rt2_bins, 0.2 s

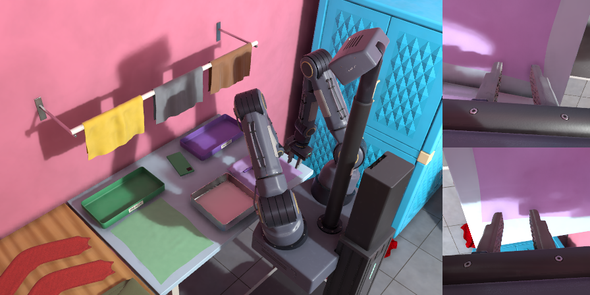R 324 -251 38, 13 0 -99, 99 2 13, 33. L 324 -45 37, 13 0 -99, -99 -1 -13, 35. Base. Camera -486 996 1351, 54 -53 -65, -69 -72 2

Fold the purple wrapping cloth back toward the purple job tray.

0 116 127 124 128 141 128 179 114 128 124 128 142 128 170 128 128 128
